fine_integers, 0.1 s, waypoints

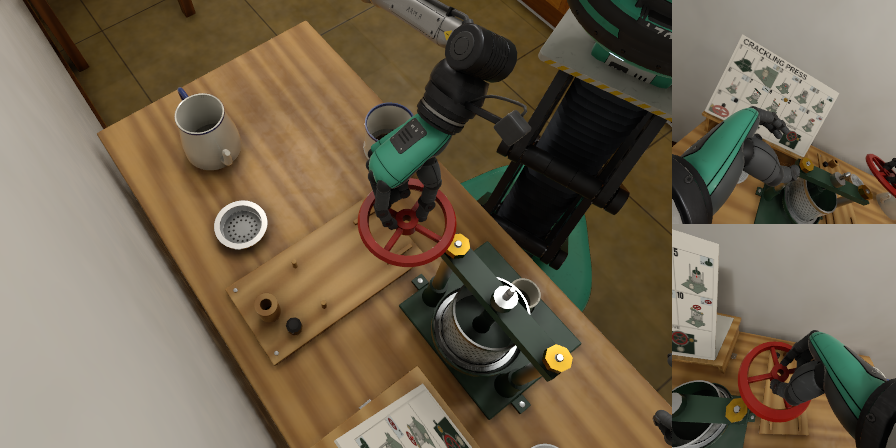R 507 -147 302, 19 27 -94, 82 -57 0, 13, tips 18 27 124, 15 65 125, 6 45 63, -10 43 56, -22 42 51. L 528 209 322, 15 -89 -42, -99 -17 0, 53, tips 14 -13 125, 23 -80 126, 6 -81 126, -10 -40 66, -21 -39 60. Base. Camera 791 -35 917, -33 -27 -91, -58 81 -3
50709,-14678,30227,-26163,-13633,-4452,1322,1779,2679,12405,1482,6486,12508,624,4517,6273,-1045,4260,5614,-2208,4223,5083,52819,20905,32179,16738,-14130,10629,5254,1445,-1284,12462,2346,-8020,12590,637,-8057,12570,-985,-4037,6616,-2103,-3872,5970,0,0,0

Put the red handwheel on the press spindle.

51693,-4306,33089,-24351,-16145,-4263,0,1679,5180,11505,1968,3968,11519,621,4448,6358,-975,4213,5574,-2160,4191,5124,52833,20936,32180,16731,-14128,10631,5254,1444,-1284,12462,2345,-8020,12590,637,-8057,12570,-985,-4037,6616,-2103,-3872,5970,-10,-20,-8
